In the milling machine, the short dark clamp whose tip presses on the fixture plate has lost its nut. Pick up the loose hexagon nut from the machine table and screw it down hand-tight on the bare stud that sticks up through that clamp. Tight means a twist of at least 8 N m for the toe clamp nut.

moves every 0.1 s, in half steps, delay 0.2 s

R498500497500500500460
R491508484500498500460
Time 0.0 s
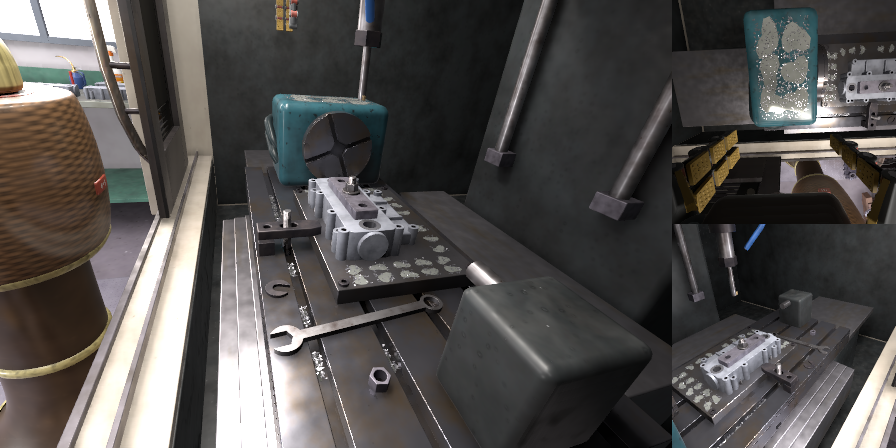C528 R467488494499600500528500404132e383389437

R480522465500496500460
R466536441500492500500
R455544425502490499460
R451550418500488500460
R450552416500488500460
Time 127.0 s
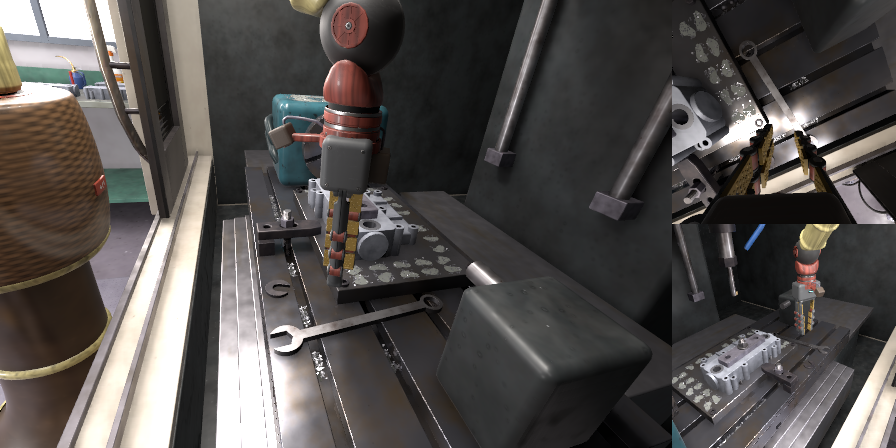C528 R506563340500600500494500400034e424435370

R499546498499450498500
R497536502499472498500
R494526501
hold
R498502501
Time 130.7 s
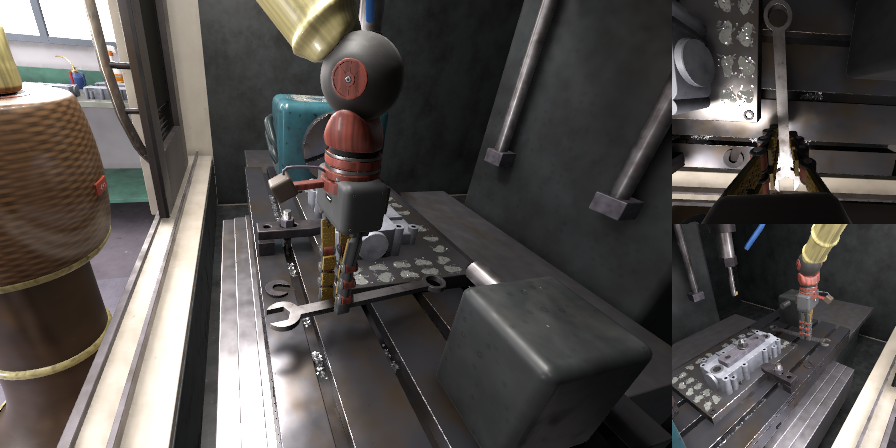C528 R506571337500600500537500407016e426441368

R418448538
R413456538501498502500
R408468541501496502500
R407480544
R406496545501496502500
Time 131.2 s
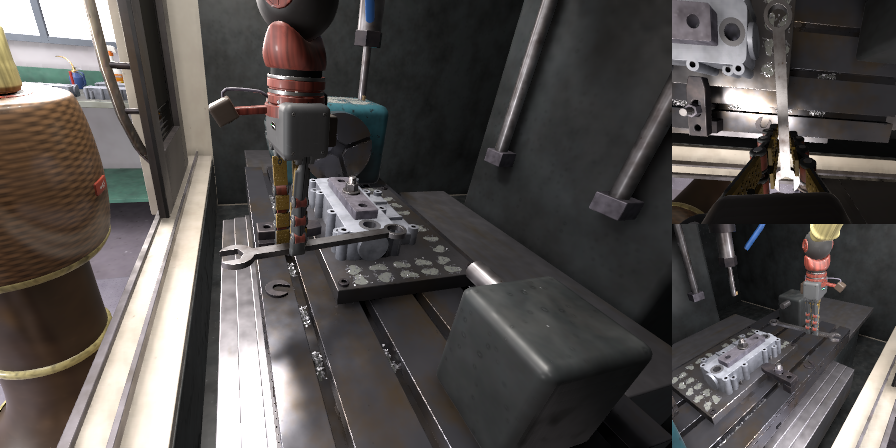C528 R487555346501600500540499408016e412419374

R406510545
R407522544501496502500
R411526542
R422526537
R434522530502498499500
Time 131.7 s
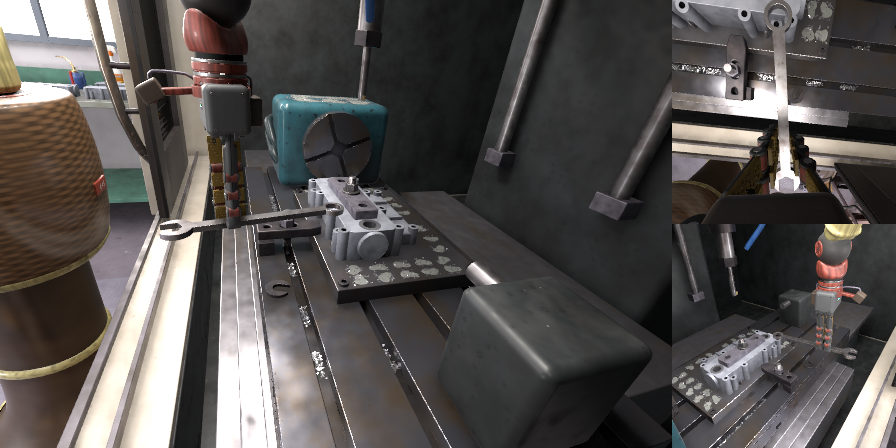C528 R460556359500600500543499410016e398406381

R451516523
R465510515
R482504508
hold
R497500502
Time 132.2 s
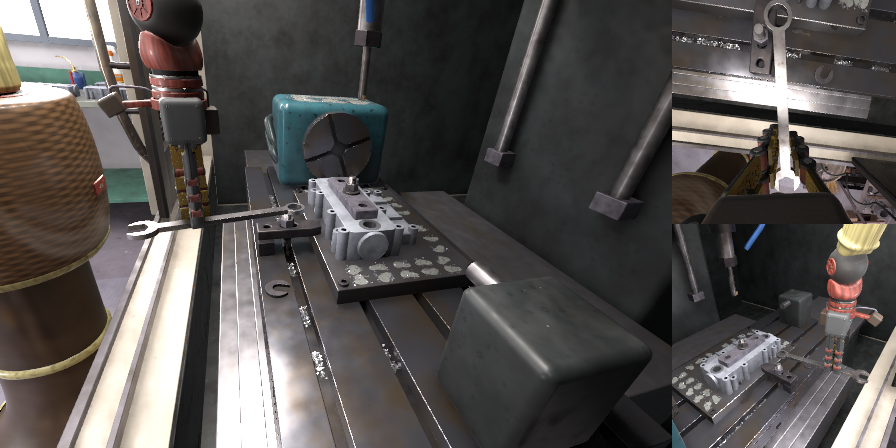C528 R447560365501600500544500410016e394405383

R497500502500500500500
hold
hold
hold
R492496514500500500500
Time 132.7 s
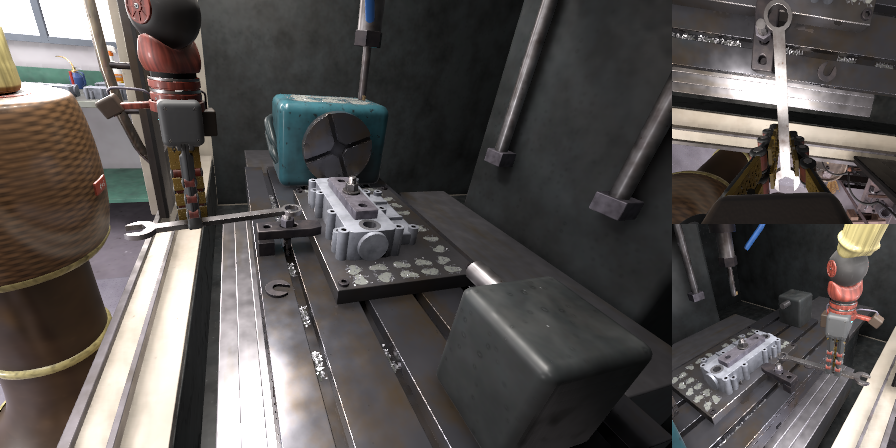C528 R447561366500600500544500410016e395405383

R487494526499500503500
R486494531
R488496528498500501500
R493500516499500503500
R496504505499500503500
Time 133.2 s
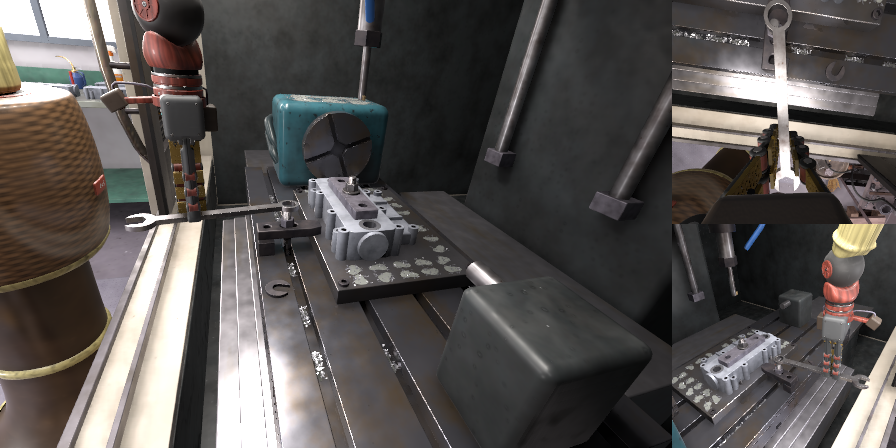C528 R444560371498600499544500410016e394404386

R500508500499500503500
R501512502499500503500
R502514503498500501500
R502514503498500501500
R499510503
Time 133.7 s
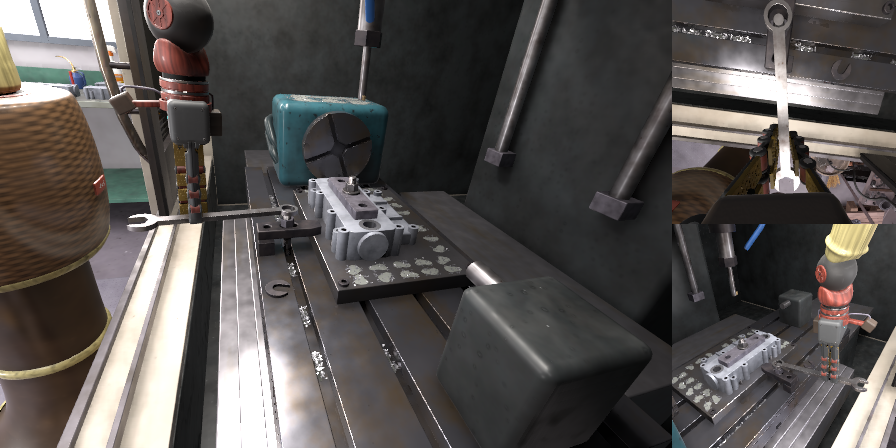C528 R445563372495600498544500410016e397406387

R499504503
R497502502
R494500501
R493500499
R496500498498500501500
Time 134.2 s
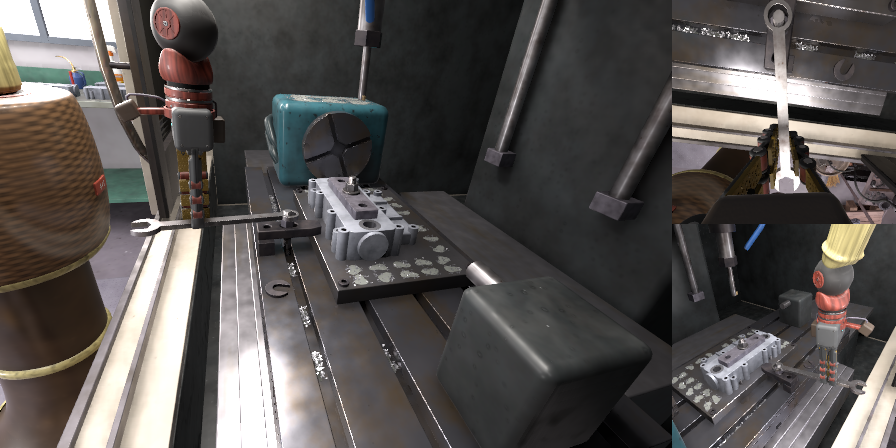C528 R444565372495600498544500410016e398407387

R496500498
R495500496
R495502499
R494500501
R492502502502500499500
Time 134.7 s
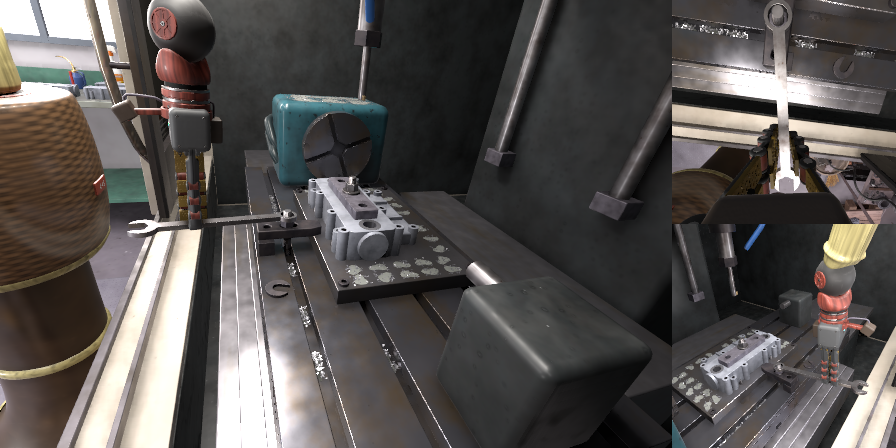C528 R444565372494600497544500410016e398407387

R492506502501500497500
R494508501502500496500
R496510500502500496500
R497510499502498496500
R497510499502500496500
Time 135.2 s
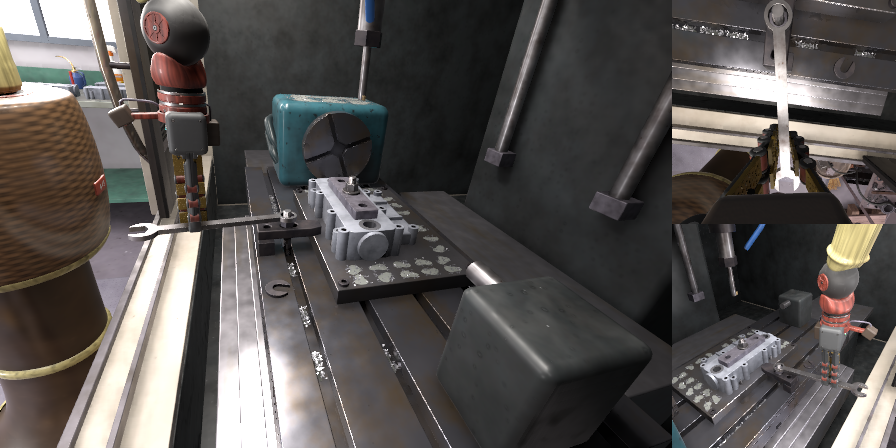C528 R444567372497600499544500410016e398407386

R498508501501500497500
R499506503
R498502504500500500500
hold
hold
